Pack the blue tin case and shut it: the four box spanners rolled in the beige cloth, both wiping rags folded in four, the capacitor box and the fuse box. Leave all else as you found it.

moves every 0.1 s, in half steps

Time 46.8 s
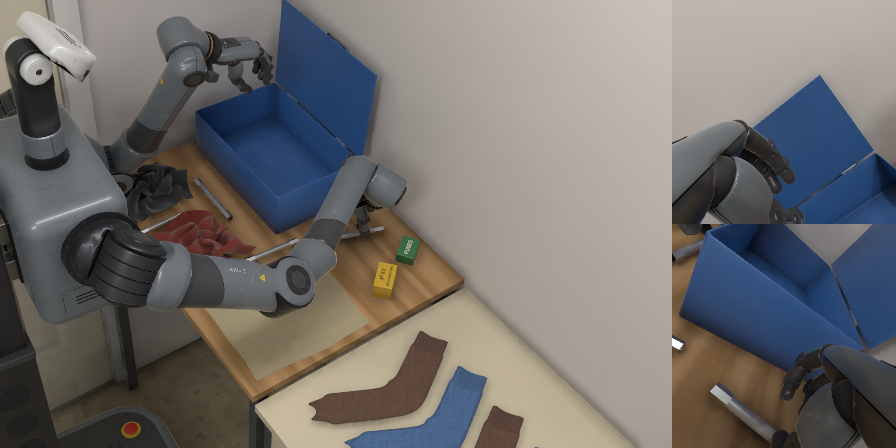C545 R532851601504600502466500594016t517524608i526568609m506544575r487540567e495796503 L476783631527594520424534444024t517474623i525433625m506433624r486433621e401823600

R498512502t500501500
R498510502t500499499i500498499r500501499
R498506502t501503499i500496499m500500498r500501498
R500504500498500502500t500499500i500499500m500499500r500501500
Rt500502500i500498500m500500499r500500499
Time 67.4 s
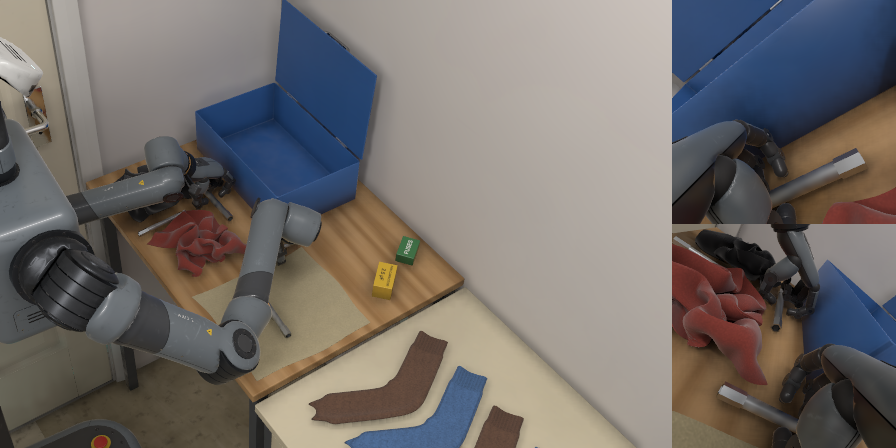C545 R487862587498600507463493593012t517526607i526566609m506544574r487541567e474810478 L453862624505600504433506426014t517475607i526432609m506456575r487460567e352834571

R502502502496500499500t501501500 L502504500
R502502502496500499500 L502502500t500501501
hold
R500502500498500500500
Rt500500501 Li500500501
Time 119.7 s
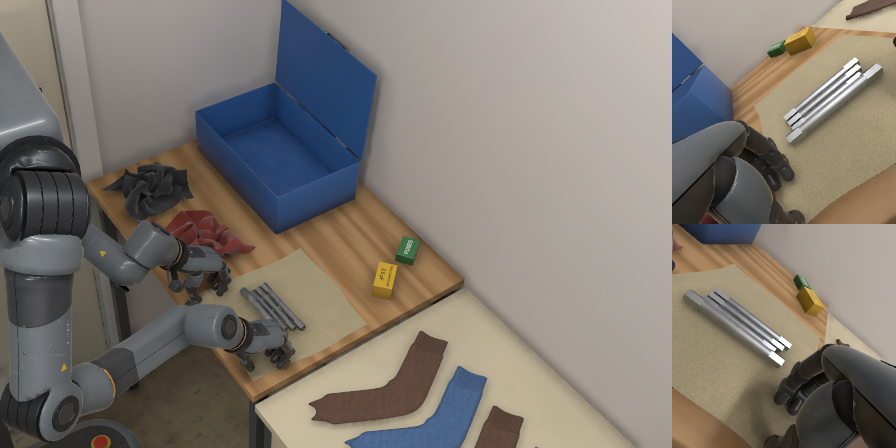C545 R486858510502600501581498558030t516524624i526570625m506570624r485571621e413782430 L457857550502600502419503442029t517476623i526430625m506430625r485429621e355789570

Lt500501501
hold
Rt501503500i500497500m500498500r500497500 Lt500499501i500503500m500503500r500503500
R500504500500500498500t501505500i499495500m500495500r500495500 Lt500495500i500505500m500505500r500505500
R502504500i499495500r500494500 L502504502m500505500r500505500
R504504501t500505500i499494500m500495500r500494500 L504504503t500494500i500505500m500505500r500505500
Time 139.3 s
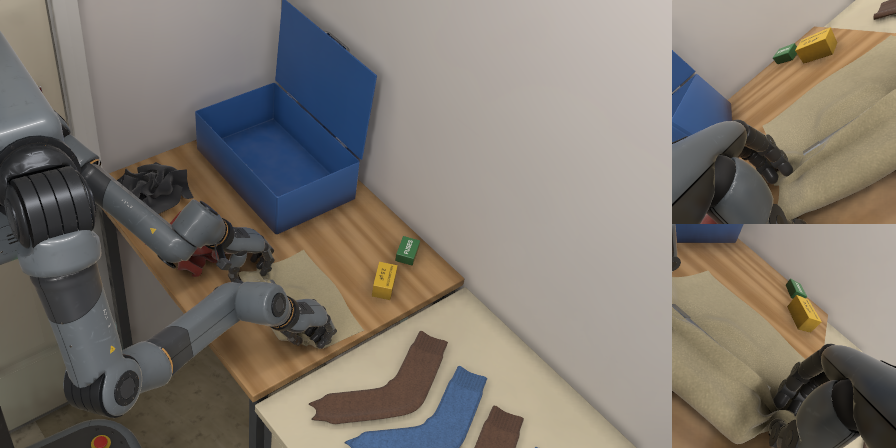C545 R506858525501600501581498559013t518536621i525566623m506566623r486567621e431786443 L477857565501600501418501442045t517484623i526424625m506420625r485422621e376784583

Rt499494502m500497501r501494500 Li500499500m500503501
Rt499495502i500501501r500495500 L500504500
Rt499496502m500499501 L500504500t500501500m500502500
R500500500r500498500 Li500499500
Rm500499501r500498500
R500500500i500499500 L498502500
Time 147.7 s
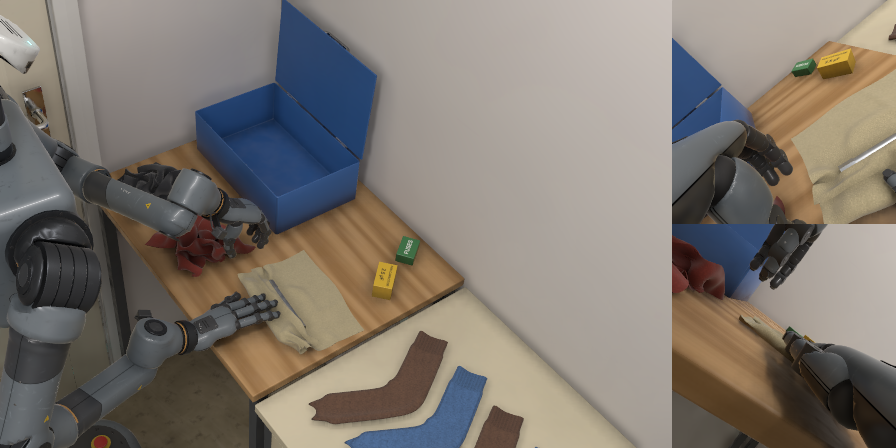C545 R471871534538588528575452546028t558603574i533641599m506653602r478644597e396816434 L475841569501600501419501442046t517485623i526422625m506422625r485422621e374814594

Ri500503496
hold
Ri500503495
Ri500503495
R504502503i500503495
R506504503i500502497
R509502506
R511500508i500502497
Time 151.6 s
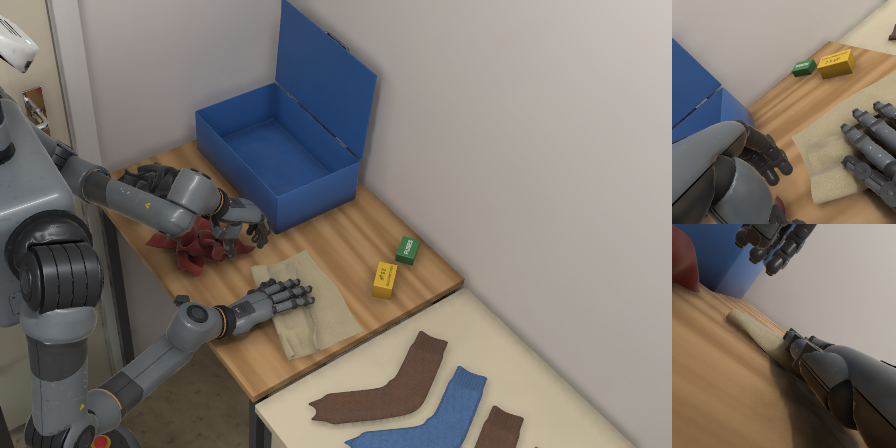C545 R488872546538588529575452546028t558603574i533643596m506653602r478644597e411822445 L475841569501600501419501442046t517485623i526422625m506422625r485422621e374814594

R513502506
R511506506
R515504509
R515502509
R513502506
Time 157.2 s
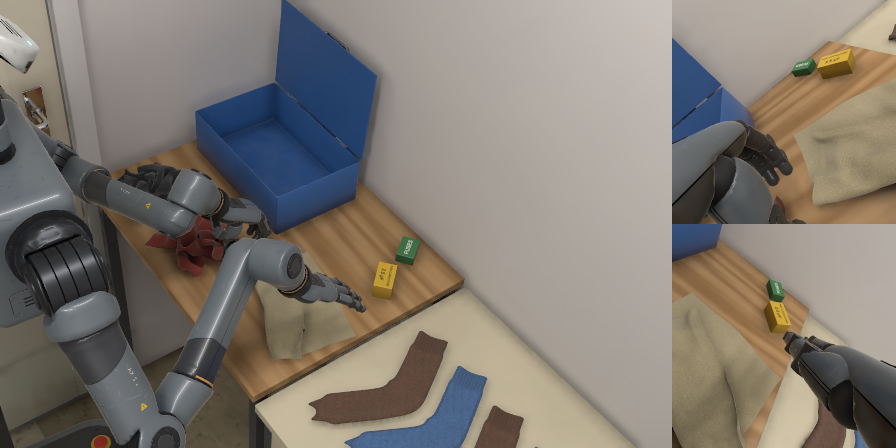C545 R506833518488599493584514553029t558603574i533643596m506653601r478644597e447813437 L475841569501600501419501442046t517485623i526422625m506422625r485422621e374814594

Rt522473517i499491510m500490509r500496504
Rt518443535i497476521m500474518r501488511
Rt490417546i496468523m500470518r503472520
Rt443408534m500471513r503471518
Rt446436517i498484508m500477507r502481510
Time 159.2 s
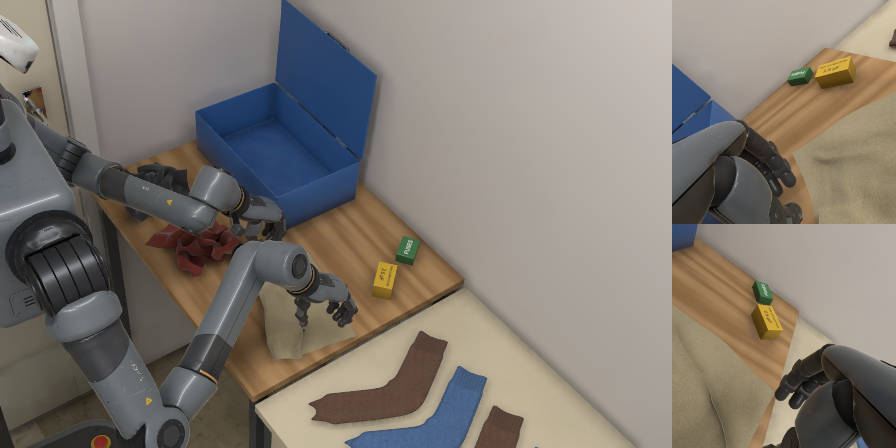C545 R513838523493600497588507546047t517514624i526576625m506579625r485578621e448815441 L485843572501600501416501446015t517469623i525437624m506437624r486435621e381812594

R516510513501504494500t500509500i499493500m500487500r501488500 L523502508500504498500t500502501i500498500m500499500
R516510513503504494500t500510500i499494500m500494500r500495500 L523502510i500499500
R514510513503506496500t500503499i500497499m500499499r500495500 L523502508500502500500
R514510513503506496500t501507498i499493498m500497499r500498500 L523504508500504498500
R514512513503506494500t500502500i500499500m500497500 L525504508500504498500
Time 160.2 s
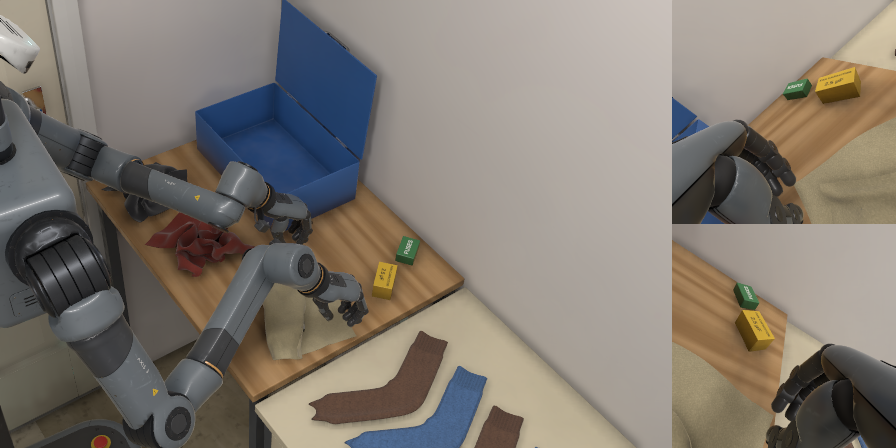C545 R522845531502600501593498537015t517531623i525562624m506563624r486564621e449816448 L499845577502600501413503452017t517470624i525436624m506436624r486435621e390807595

R512516510500502498500 L519512507500502500500
R513518508e508498503 L517514507
R511518506 L515518507
R509520506 L511522508
R509520506 L509522508
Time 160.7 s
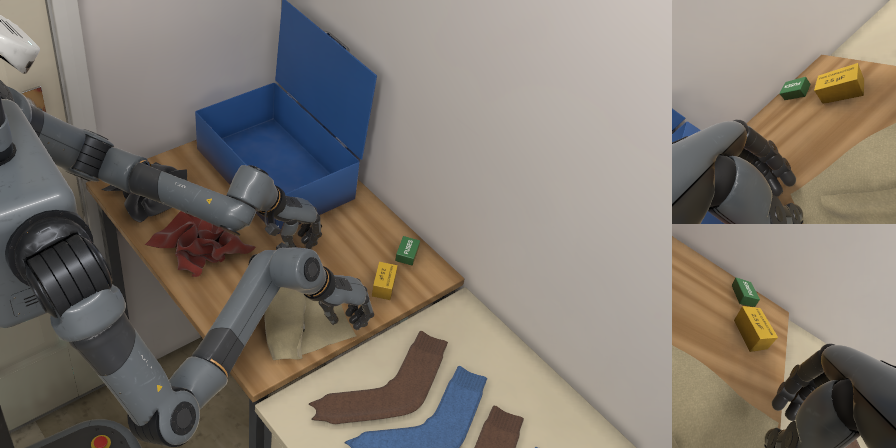C545 R525849533502600501593498536018t517529623i525564625m506564625r486564621e451816450 L503849579502600501412502453017t517470624i525436624m506436624r486435621e393807593

R509518506 L509522508
R507516505 L509518506
R505512505 L508512503
L504506501
hold
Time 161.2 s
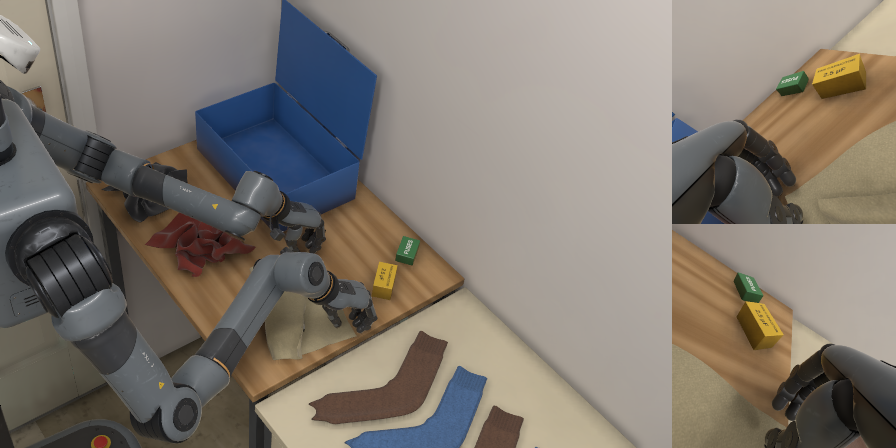C545 R527854534502600501593498536019t517529623i525564625m506564625r486564621e451816452 L506853581502600501412503453017t517470624i525436624m506436624r486435621e394806592

hold
hold
hold
R500504498 L498502500
R498506498 L498506500
R494508497 L496508497
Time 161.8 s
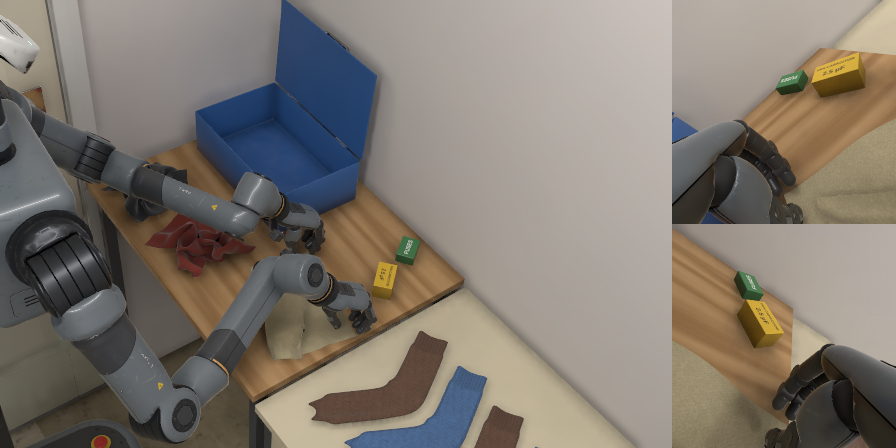C545 R526855534502600501593498536019t517529623i525564625m506564625r486564621e451816451 L505854581502600501412503452017t517470624i525436624m506436624r486435621e394807592

R492510499 L496510497
R494512499 L496512497
R496514497 L498514500
R496512497 L498512500
R498508500 L500506500
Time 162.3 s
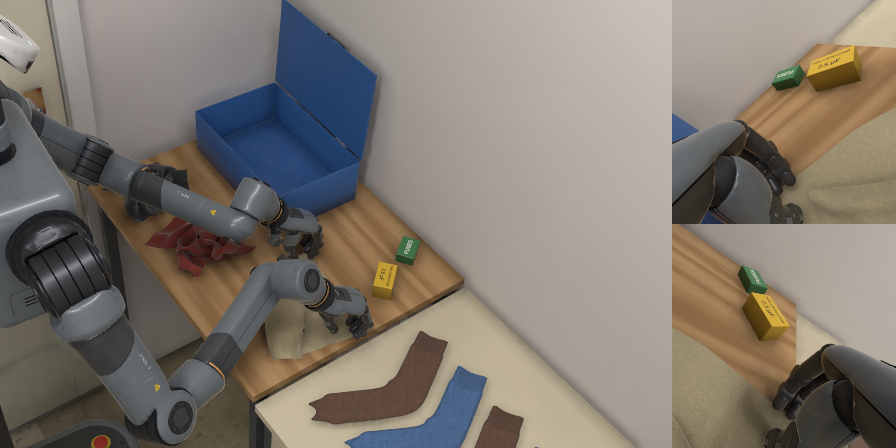C545 R525858533502600501593497536019t517529623i525564625m506564625r486564621e449817451 L505857580502600501412503453017t517470624i525436624m506436624r486435621e393808591

R500504500 L500502500
L500502500
hold
Lt500501500
hold
R500502500
R500504500
hold
L500502500
Rt499500501
hold
Rt500502501i500497500m500497500r500497500 Lt500498500i500502500m500502500r500503500
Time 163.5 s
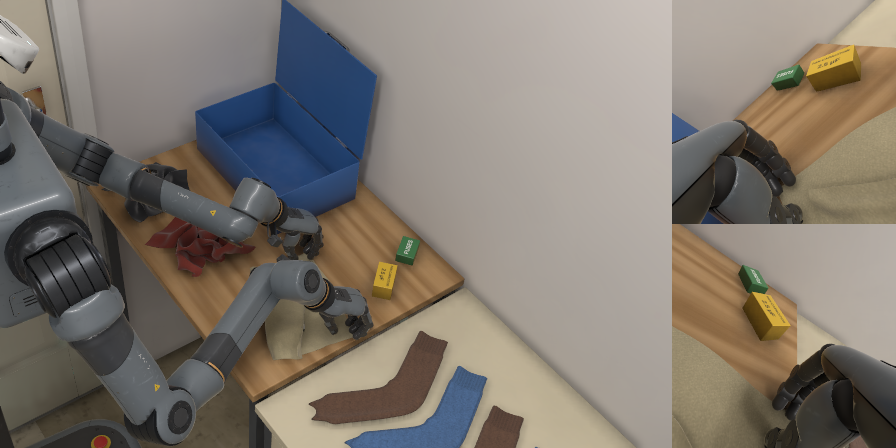C545 R525858533502600501593497536018t517530624i525564625m506564625r486564621e449817451 L504857580502600501412503453017t517470623i525436624m506436624r486435621e393808591

R498504500t500506500i500495500m500495500r500495500 L500502500t500496500i500504500m500504500r500505500
Rt500507500i499495500m500494500 L498502500i500504500r500505500
R496506497t500507500i499494500m500494500r500495500 L496502497t500496500i500505500m500504500r500506500
R496506497t500507500i499494500m500494500r500495500 L496502497t500496500i500505500m500504500r500506500
R496506497t500507500i499494500m500494500r500495500 L496502497t500496500i500505500m500504500r500506500
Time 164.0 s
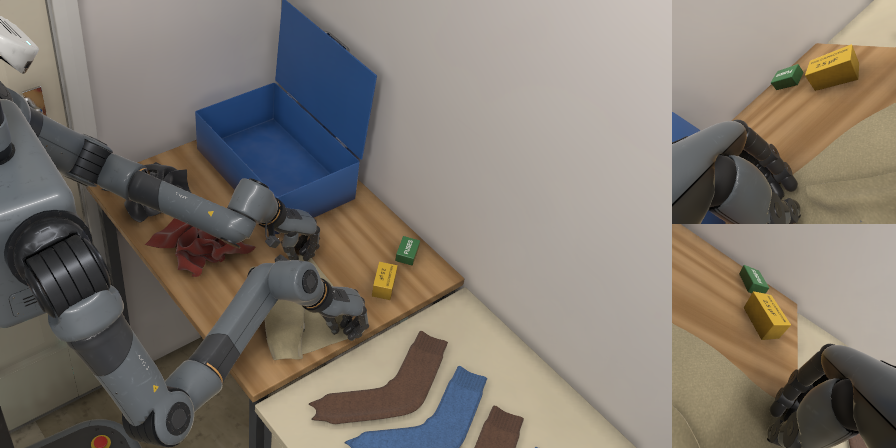C545 R524858533502600501593497536003t516537625i524556625m506556625r487557621e449817450 L503857580502600501412503453006t517464623i524443625m506442624r487444621e393808591

R496506497t500507499i499494499m500494499r500495500 L496502499t500497500i500505500m500504500r501506500
R496506497t500509499i499494499m500494499r500495500 L498502500t500497500i500505500m500504500r501506500
R498506498i500494499m500494500r500495500 L498502500t500497500i500505500m500505500r501506500
Rt501509497i500496498m500499499r501494500 Lt500496500i499506499m500505500
Rt503521492i499489496m500495497 Lm500505500
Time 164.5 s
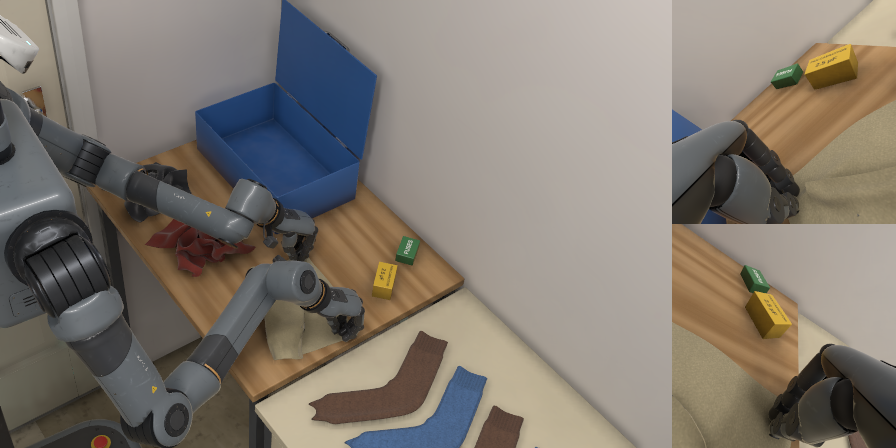C545 R523858533502600501593497536000t516541625i524552625m506550625r487550621e448817450 L503857580502600501412503453000t517461623i524448625m506448624r487451621e392808592

Rt504531486i499482492m500492495 Lt500496500m500505500
Rt505533485i499483492m500491496 Lt500495500
Rm500491496 Lt500494500
R500502500 L500502500t500495499i500502499
R500498500 L500498500t501486495i499509497m500505498
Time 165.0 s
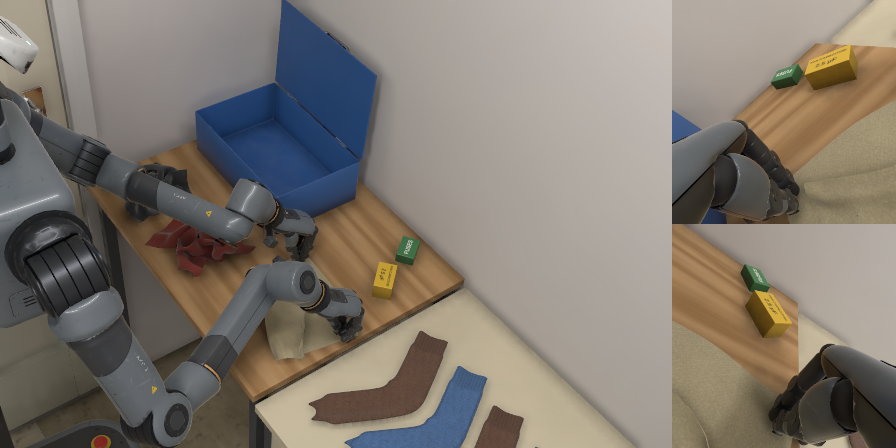C545 R523858533502600501593497536000t515545624i524551625m506551625r487547621e448817450 L503857579502600501412503452000t517459625i524448625m506451625r487452621e392808592

R500492500 L500492500t503476489i499516494m500508496
R498484498 L500484498t504470485i498520491m500510494
R496478497 L496478497
R496478497 L492476497
R494478497 L492478497m500509495e496494511
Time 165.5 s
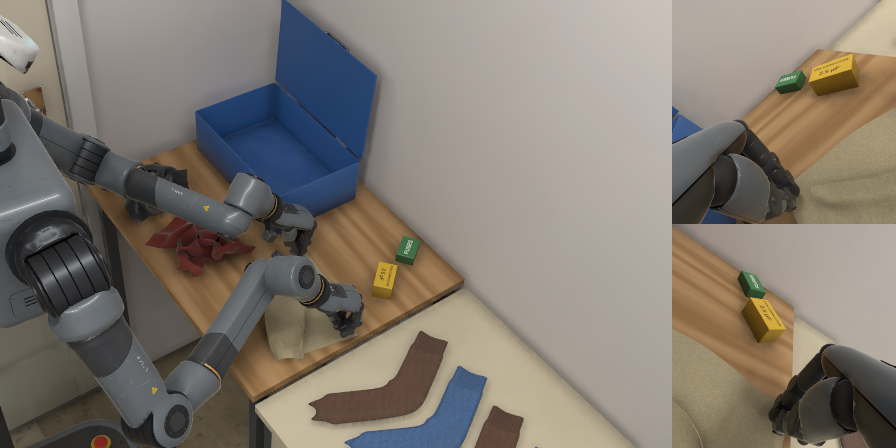C545 R523853532503600501593497536000t515545624i524551625m506551625r487547621e448817449 L502852579503600501412503452000t516456623i524449625m506452625r487452621e391808592

R496482497t502498500i500500499m500500499r500504500 L494484497t501502501i500500499m500497500r500496500
R498488500 L496488497
R498494500 Lt501501500
Rt501504498i500497499 Lt500498499
Lt501496498i500504499m500501499
Rt501504499m500499500
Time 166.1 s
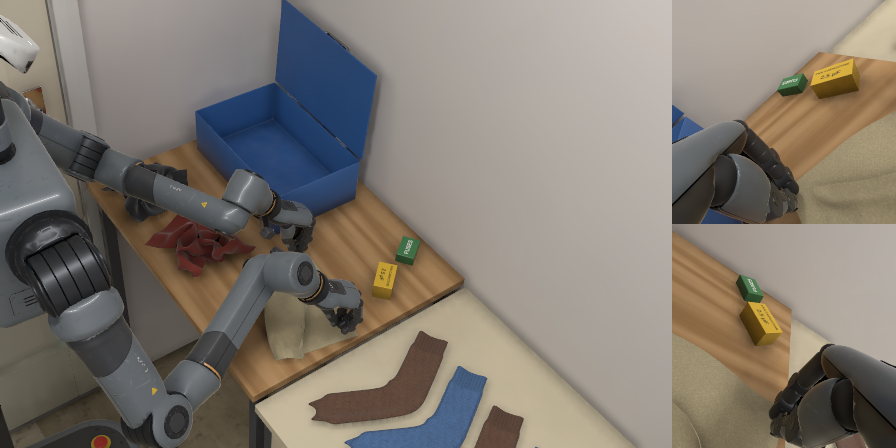C545 R522851532502600501593497536000t516542624i524552625m506551624r487551621e448817449 L501850578502600501412503452000t517458624i524447625m506449625r487448621e391807594

Rt501504499 Lt500497499i500504499m500500499
Rt501503499i500498499
R500502500t501498499i500502500m500504500r500505500 L502500500t500502500i500499499m500496500r500496500
R502504502t500489500i501514502m500512500r499507500 L504504501t500512500i501490500m500488501r499490500
R504506503t500484500i501516500m500516500r498518501 L504506503t500518501i501485501m500484501r499486500
R504508503500500502500t500485500i501514500m500514500r499514500 L504508503500502502500t500516500i501487500m500486500r499490500
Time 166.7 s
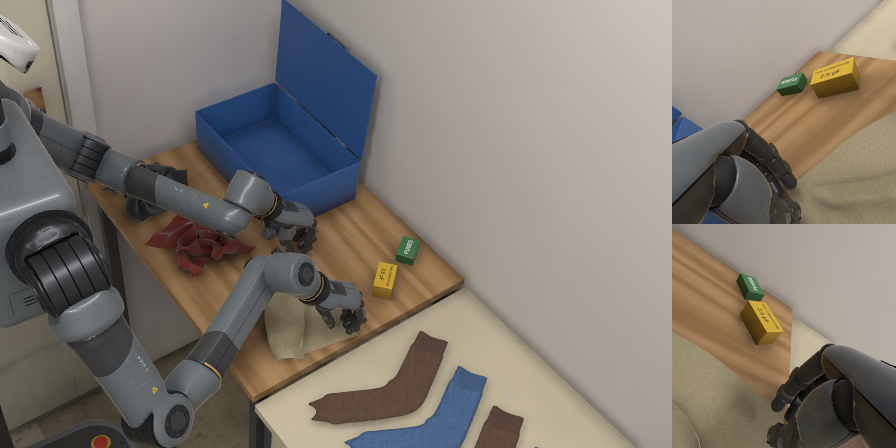C545 R523852532502600501593498536012t516534624i525562626m506561624r486559621e448817449 L502851579502600501412503452011t517466624i525439625m506439625r486440621e391807593

R504508503 L506510503t500509500i501492500r499492500
R504508503 L506510503498500502500r500495500
R504508503500500502500 L504508503i500498500
R504508503 L504508503
R504506503 L504508503
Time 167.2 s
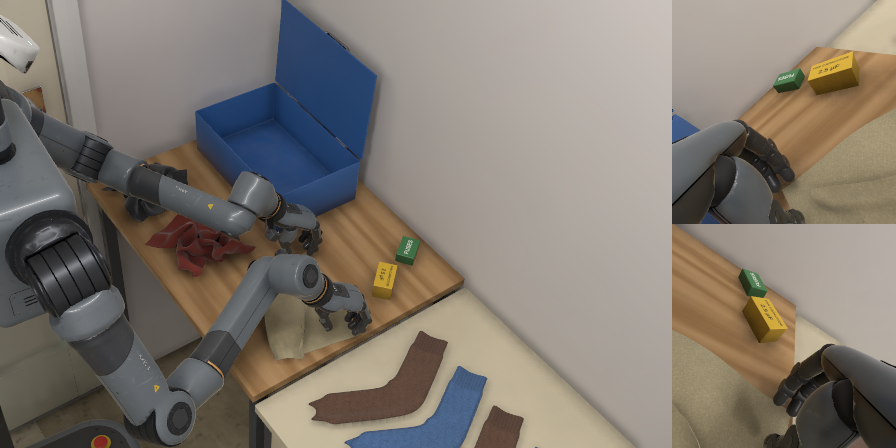C545 R524855533500600500593499536028t516525623i526569625m506569624r485569621e449817450 L503854580501600500412501453028t516475624i526431625m506431624r485431621e393807593

R502506502 L504506501
hold
L500500500500500502500
L498500500
hold
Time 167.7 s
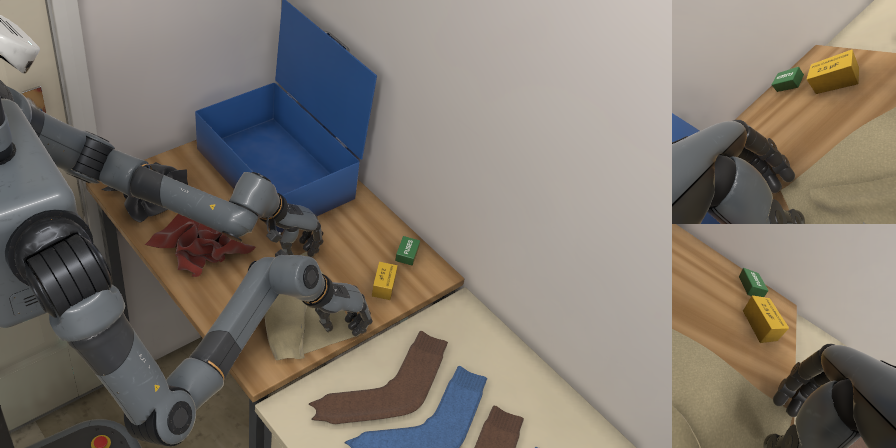C545 R524855533501600501593499536028t516524623i526569625m506569624r485569621e449817451 L503854580500600500412500453028t516475624i526431625m506431624r485431621e393807592

L500502500
R502506500 L500506500
R502512500 L500512500
R502514500 L498516500
R502514500 L498514500
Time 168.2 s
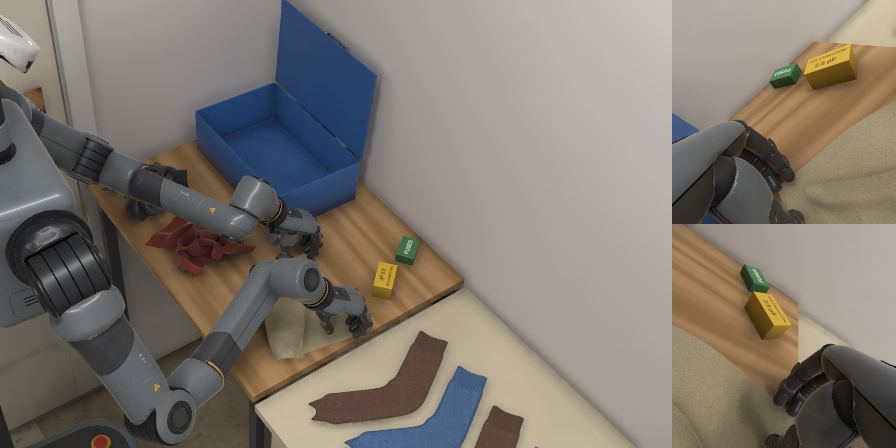C545 R524858533500600500593499536028t516524623i526569625m506569624r485569621e449817451 L503857580500600500412500453028t516475624i526431625m506431624r485431621e393807592

R500510500500500498500
L500504500
hold
Ri500500499 L500504500500500500500
Rt501500501
Rt500502501i500496500m500497500r500497500 Lt500496500i500503500m500502500r500504500
R498504500t500504500m500495500r500495500 L498504500t500494500i499506500m500505500r501506500
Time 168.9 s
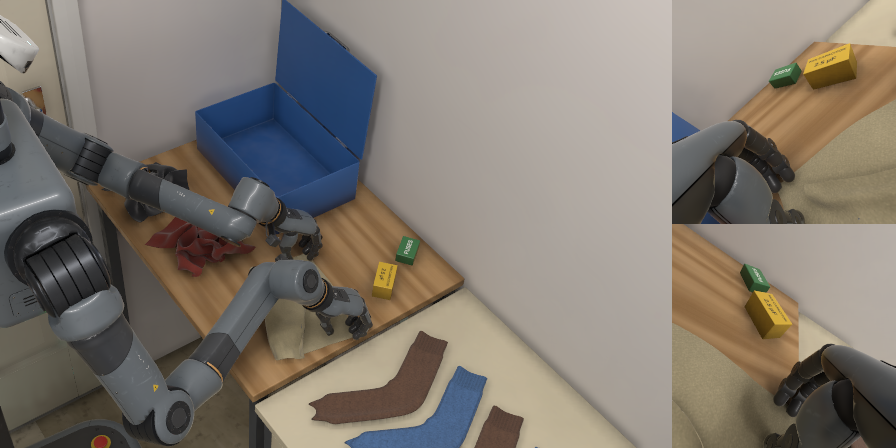C545 R524858533501600501593498536027t516525624i525569624m506568624r486568621e449817451 L503857579501600500412501453027t516475624i525431625m506432624r486432621e393807592

R496504499t500505500r500495500 L496504499
R494506499t501505500i500495500m500495500r500495500 L496504499t500495500i500505500m500505500r500504500
R496504499t501505500 L494504497t501495499i500504499m500501500r500505500
R496504497t502509498i499493498m500497499r501494500 L494504497t502485495i499509497m500504498r500505500
R496506497t502519494i499489496m500494498r501494500 L496504499t502480493i499512496m500505498r500505500
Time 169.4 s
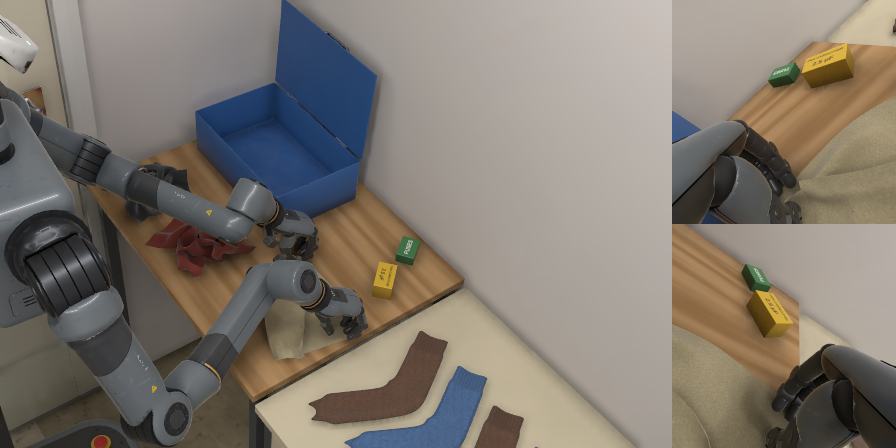C545 R523858533501600501593499536016t516530624i525562625m506562625r486562621e448817450 L502857579501600500412501453013t517467623i525438624m506437624r486439621e392808592

Rt502519494i499489497 Lt501486496i499508498m500504499
Rt501510497i500495499m500497499 L500500500t500496499i500503499m500501500
Rt499489504i501507503m500504502r500505500 Lt500498500i500503500r500501500
Ri501508502 Lt500501501i500502500m500500501r500502500
R500500500t500489503i501510502m500505501r499506500
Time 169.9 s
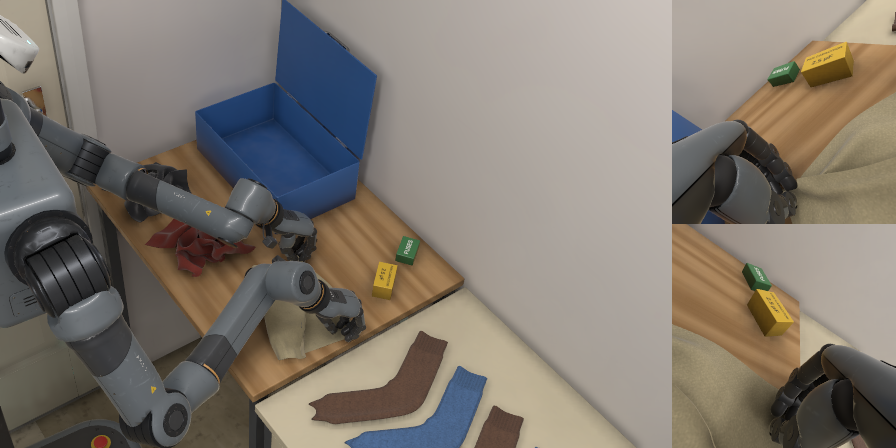C545 R523858533501600501593498536005t517538622i525558624m506560624r486560621e447818450 L502858579500600500412500453000t517458621i524444624m506441623r487443621e392808592

R500500500t500485501i501515501m500510500r499508500 Lt501492497i499507498m500503500
R500498500t500478501i502520500m500515500r499509500 Lt503481492i499512496m500506498r500502500
R500494500t500475500i502522499m500514500r499514500 Lt503480491i499513495m500506498
R502492500500498500500t500479499i501513499r499510500 Lt503480491m500505498
R506492503500496500500t500494499i500501500 Lt504480491i499514494m500504499r500502499
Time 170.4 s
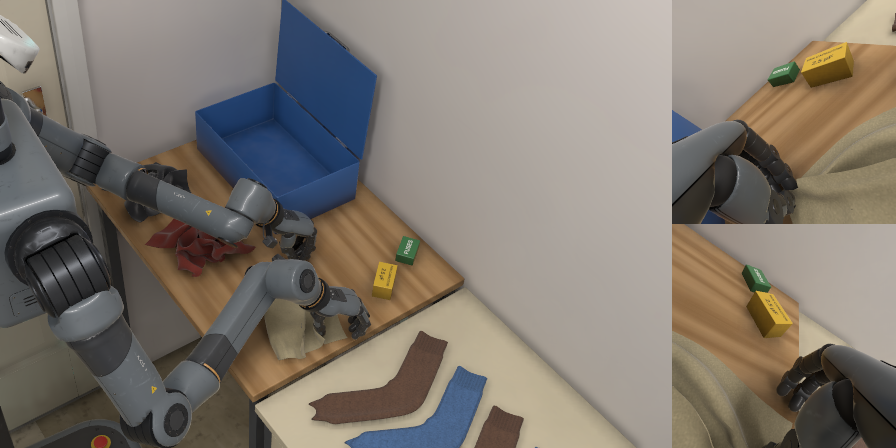C545 R523857533501600501593499536048t517515624i527582624m506575624r485573621e448817450 L502858579500600500412500453000t516456621i524444624m506445623r487446621e392808592

R507494505500496502500t500504500i499494500
R508496503500496502500i499493501 Li499515494m500505498
R508498503500496500500 Lr500501500
R508498503500496500500t499503500
R508498503500496500500 Lt504480491m500505498
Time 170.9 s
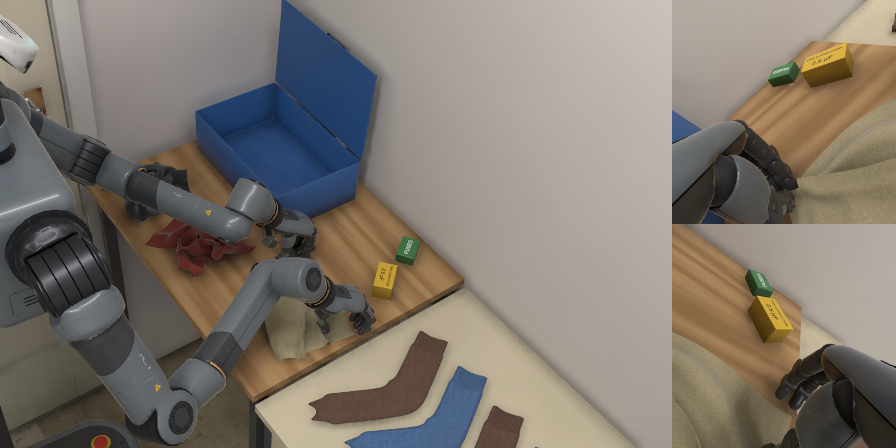C545 R525856534501600500591499540045t517516623i526577625m506577624r485577621e450816450 L502858579500600500412500453000t516456621i524444624m506445623r487448621e392808592

R508498503500496500500 Lr500501500
R505498505500494500500
R506498503 Li499516494m500506498
R506498503500498500500
Lt504480490i499516493r500501500
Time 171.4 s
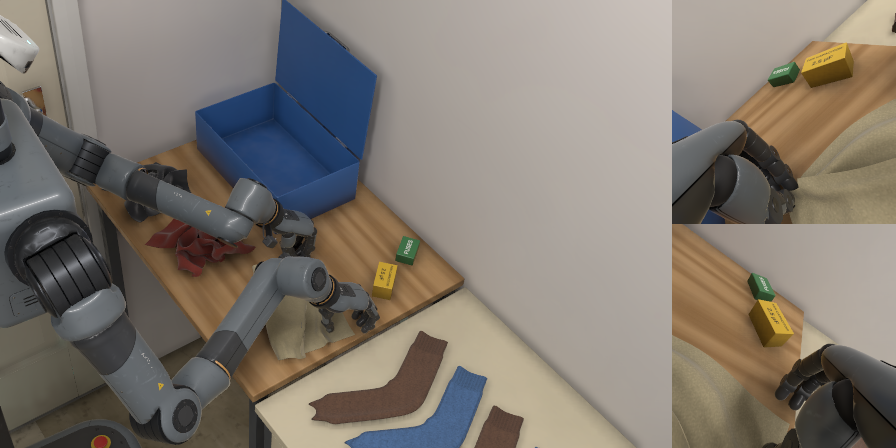C545 R526856534501600500590499544044t516517623i526577625m506577624r485577621e452816451 L502857579500600500412500453000t516456621i524445625m506446623r487449621e392808592

Lt504479490i499516493m500506497
hold
hold
R494506497
R491512494e498498489
R492514497e499498492
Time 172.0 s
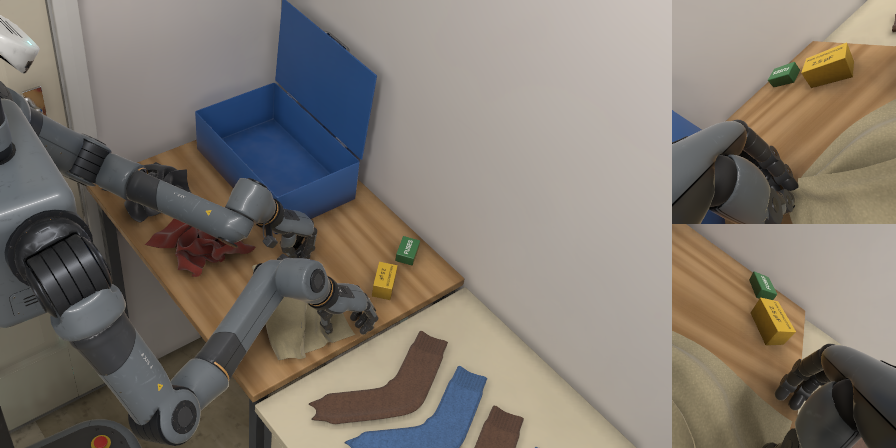C545 R525856534500600500590499544044t516517623i526577625m506577624r485577621e451816450 L502857579501600500412501453000t515456621i524444625m506446623r487450621e392808592

R498514500e498502498
R498510500e498502502
hold
R500504500
hold
Rt501502500i500496499m500498500r500497500
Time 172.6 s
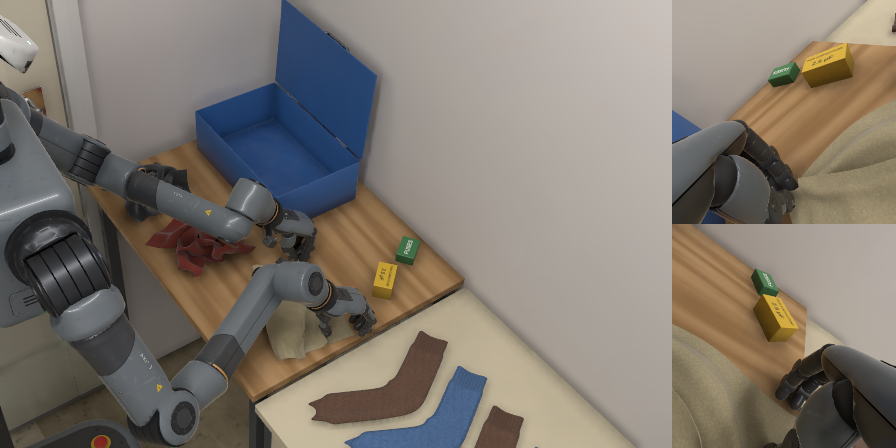C545 R525858534501600500590499544044t516517623i526577625m506577624r485577621e451816449 L502857579501600500412501453000t515456621i524444625m506446623r487450621e392808592

Rt501504500i499494499m500496500r500495500
R498504500r500495500
R496504499t501504500i500496500m500496500r500494500
R496504497t500504500i500497500m500496500r500494500
R494504497i500497500m500496500r500494500
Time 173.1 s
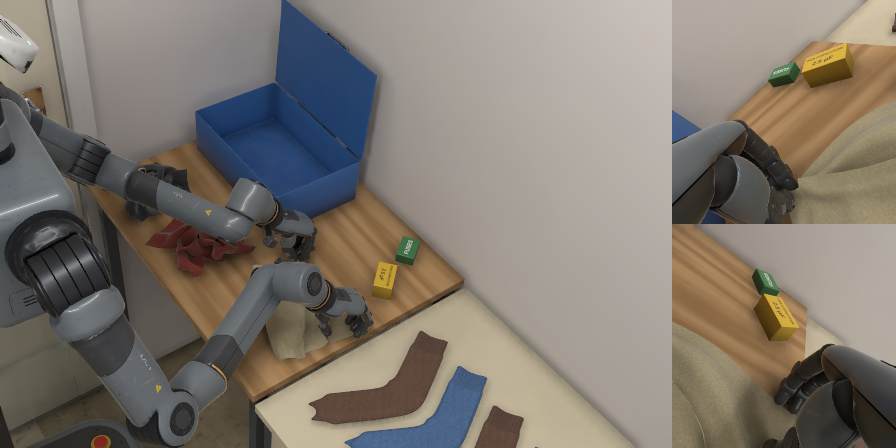C545 R524858533500600500590499544033t517521623i526569624m506571624r486568621e450816449 L502857579501600500412501453000t515456621i524444625m506446623r487450621e392808592

R494504497t500503500i500496500m500496500r501494500
R494504497t500503500m500496500r501494500
R494504497t500503500i500497500m500496500r501494500
R494504497i500497500m500496500r501494500
R496504497t500503500i500497500m500496500r501494500
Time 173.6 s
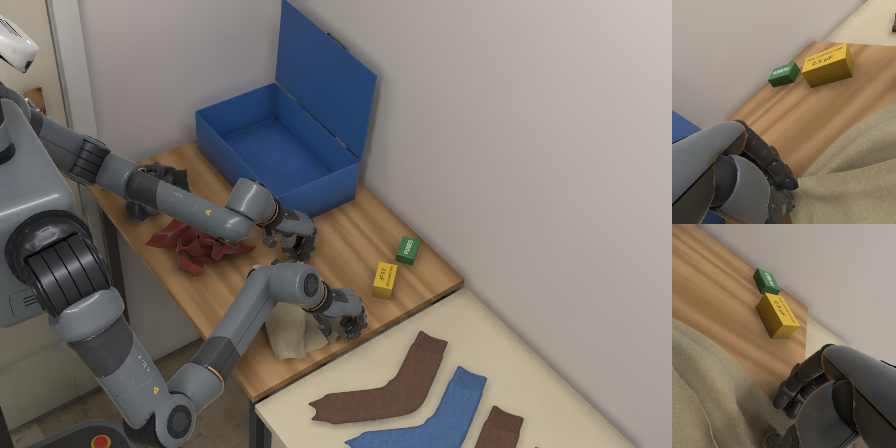C545 R523858533501600500590499544022t517526623i525565624m506565624r486559621e449816448 L502857579501600500412501453000t515456621i524444625m506446623r487450621e392808592

R496504497t500502501i500497501m500496501r501494500
R494504497t500502501i500496500m500496500r501494500
R494504497t500503501i500496500m500495500r501494499
R494504497t500504501i499494500m500495500r501494499
R494506497t500504500m500495500r500495500
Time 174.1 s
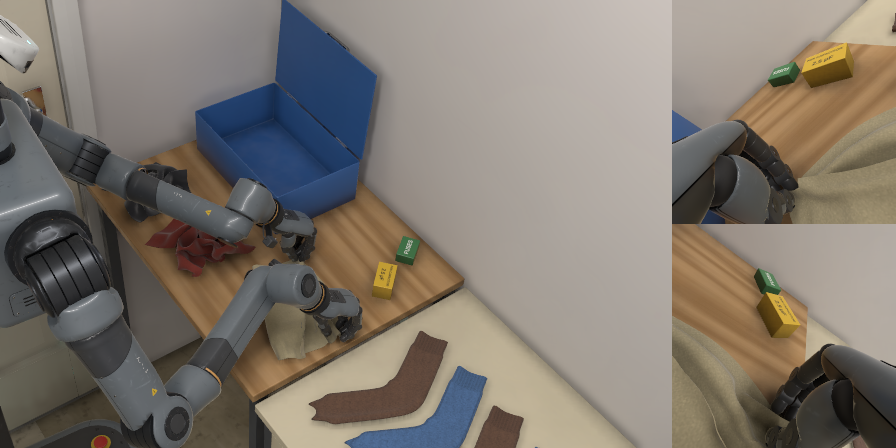C545 R521858532501600501590499544010t517532624i525559625m506558625r487550621e449816447 L502857579501600500412501453000t515456621i524444625m506446623r487450621e392808592

R494506497t500505500i500495500m500495500
R494506497t500506500i499494500m500495500r500498500
Ri499494500m500495500
Rt500505500i499494499m500495500
Rt500506500i499494499m500494500
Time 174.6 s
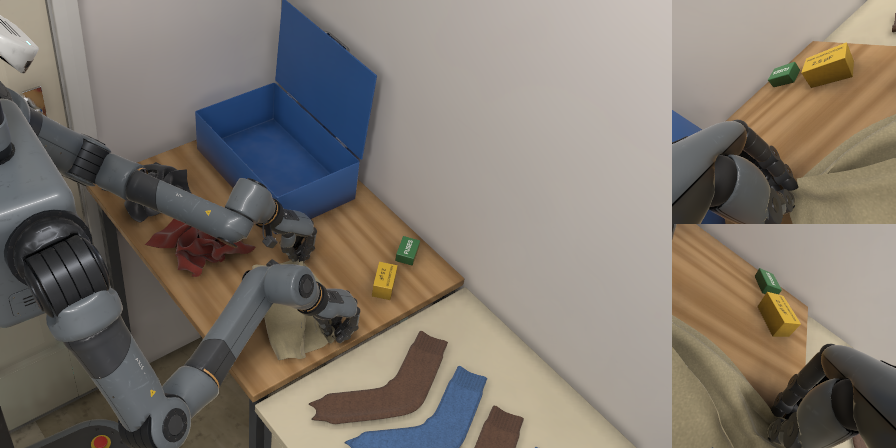C545 R520858532501600501590499544000t516537624i524552625m506551625r487548621e448816447 L502857579501600500412501453000t515456621i524444625m506446623r487450621e392808592

Rt500507500
Rt501509497i499494498m500497498
Rt503521492i499486495m500493496
R500506498t504531486i498480491m500490494 L500502500
R500500498t505533485i498479491m500489495 L500496500
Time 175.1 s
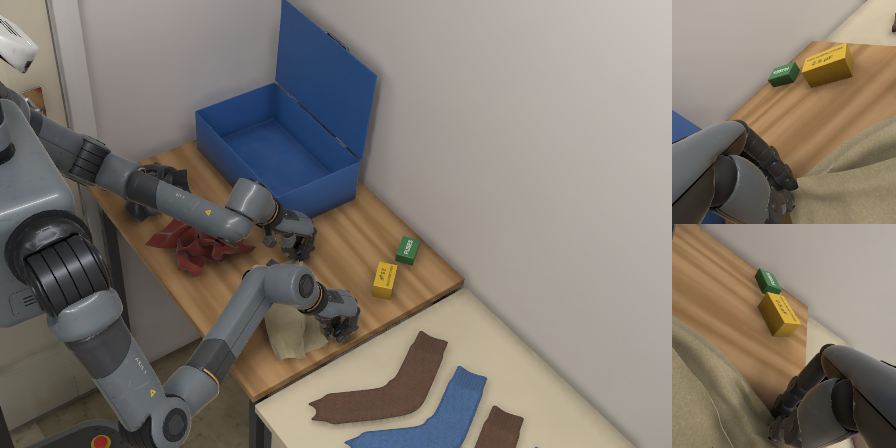C545 R520858532501600500590499544000t516538625i524551625m506550625r487548621e448816447 L502857579500600500412500453000t515456621i524444625m506446623r487450621e392808592

R500492498 L500490500
R498482500 L498482500
R498476500 L494476497
R496476499 L492476497
R496476499 L492478497
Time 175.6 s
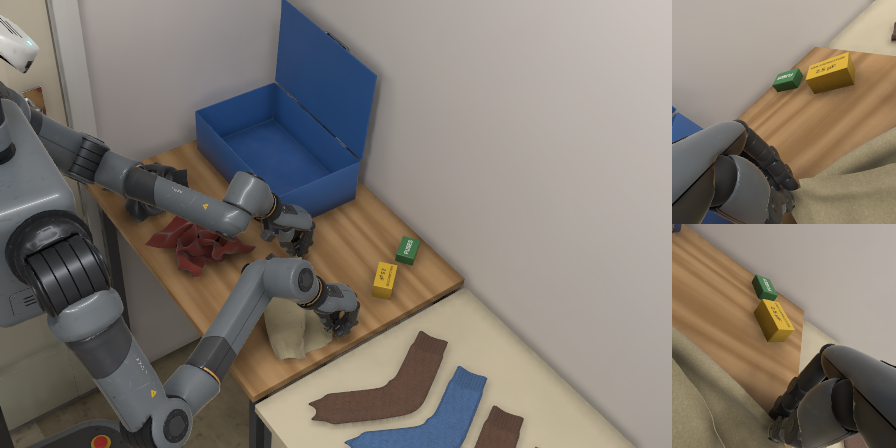C545 R520853531501600500590499544000t516538625i524550625m506549625r487548621e448816446 L500852578500600500412500453000t515456621i524444625m506446623r487450621e391808593

R498476498 L494478497
R498478498 L494480497
R498482500 L494484497
R498488500 L496488497
L498494498
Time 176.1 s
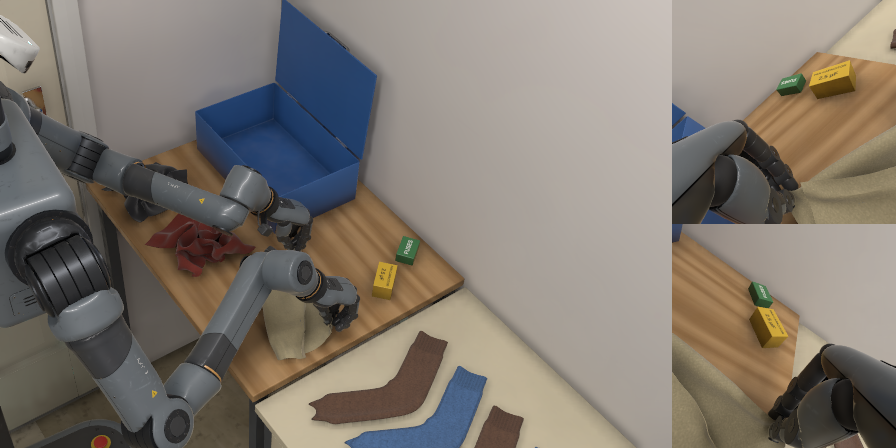C545 R519848531501600500590499544000t516538625i524550625m506549626r487548621e449816446 L499848577500600500412500453000t515456621i524444625m506446623r487450621e390808594

hold
hold
R500500500
R498498500 L498498500
R496494497 L496494499500502500500
R493490495 L494490497
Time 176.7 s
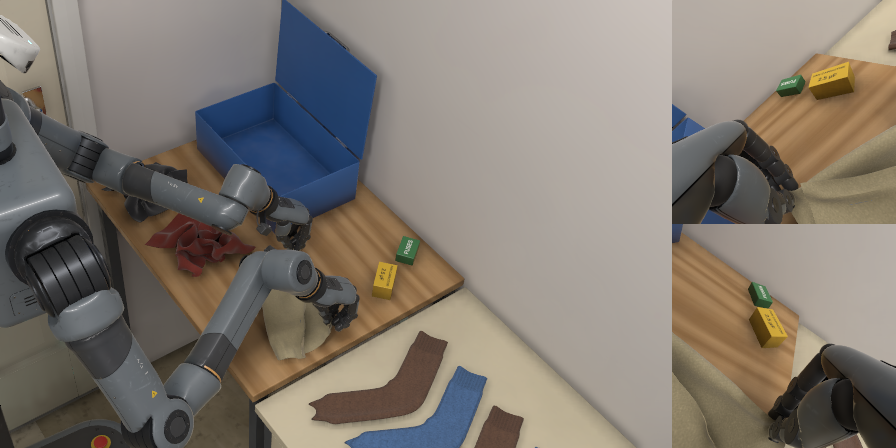C545 R519847531501600500590499544000t516538625i524550625m506549626r487548621e449816445 L499847577500600500411500453000t515456621i524444625m506446623r487450621e390808594

R489488494500502500500 L491486494500502500500
R487486494500504500500 L489484494500504500500
R485484493500504500500 L489482494500504500500e494496513
R485486493 L487482494
R483488493500502502500 L487484494500502500500
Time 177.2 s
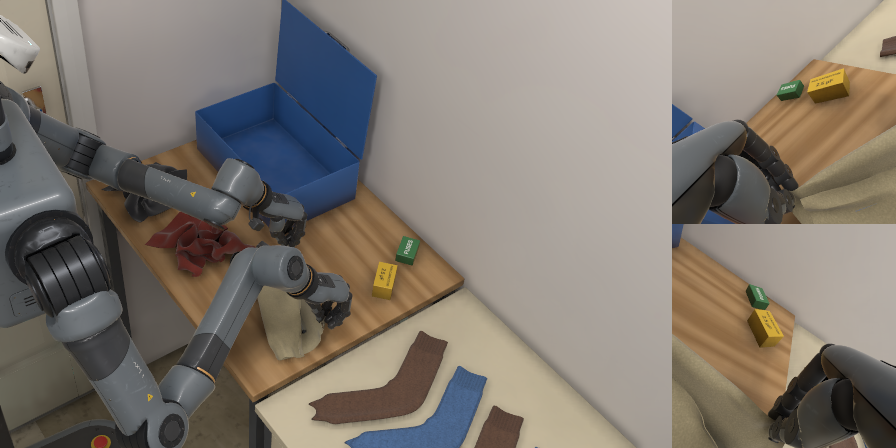C545 R515844529501600500591499541000t516538625i524550625m506549625r487548621e447816444 L495843575500600500410500456000t515456621i524444625m506446623r487450621e388808596

R483488493 L485486493
R481490493 L483488493
R483492491 L485490493
R487494494 L487492494
R491494496 L493494495
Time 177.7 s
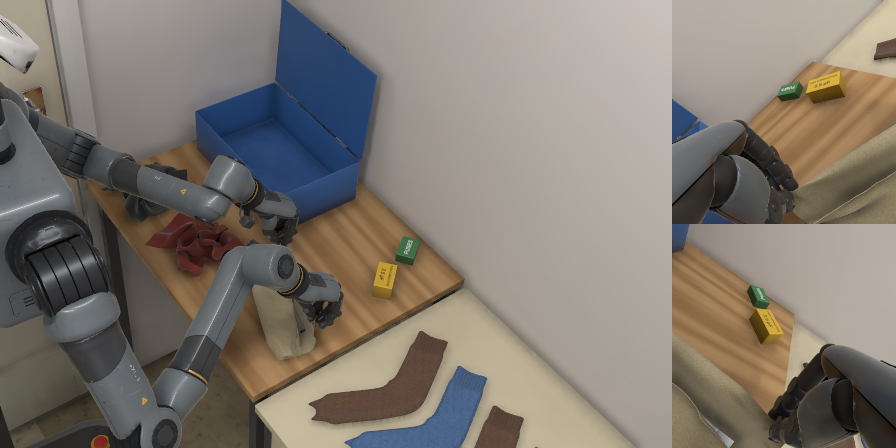C545 R511841527500600500591500541000t516538625i524550625m506549626r487548621e445816442 L492840573501600500410501456000t515456621i524444625m506446623r487450621e386808596

L496498497
hold
hold
hold
L500498500
hold
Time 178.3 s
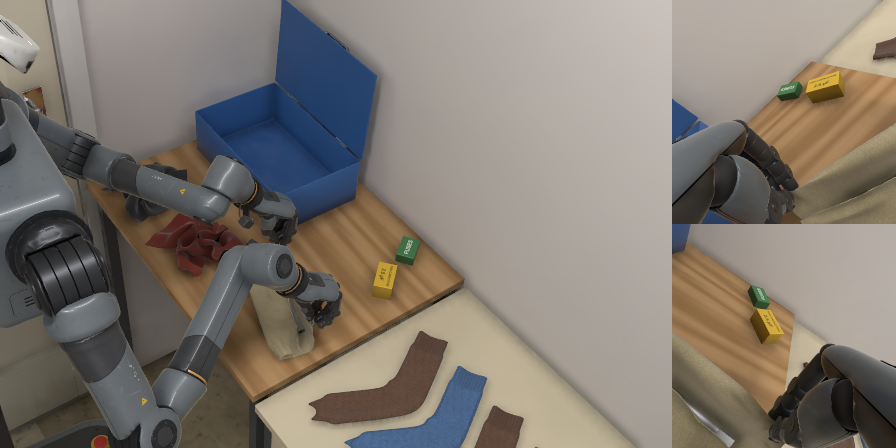C545 R511841527500600500591500541000t516538625i524550625m506549626r487548621e444816442 L491840573500600500410500456000t515456621i524444625m506446623r487450621e386809596

R500496500 L502496500
R502492500 L502494500
R502490500 L502492502
R502488502 L502490502
R504488503 L502490502
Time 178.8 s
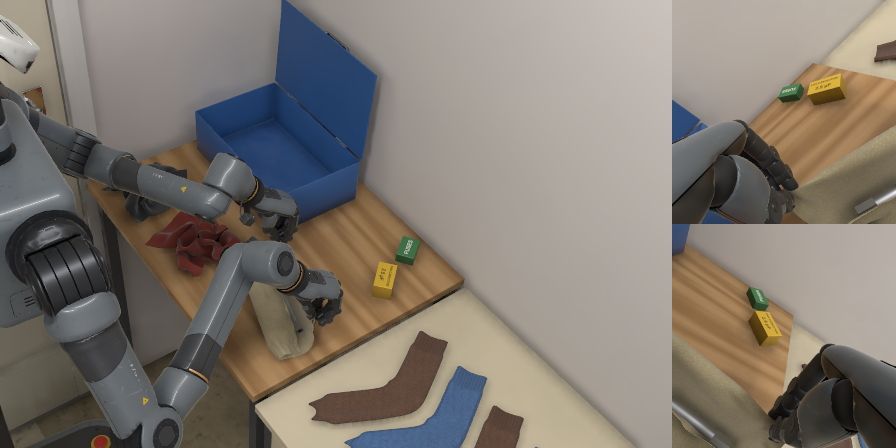C545 R511840527500600500591500541000t516538625i524550625m506549626r487548621e445816442 L492839573500600500410500456000t515456621i524444625m506446623r487450621e386808597

R504488503 L502490500
R502488500 L502490500
R502488500 L502490502
R502490500 L502492502
R502494502
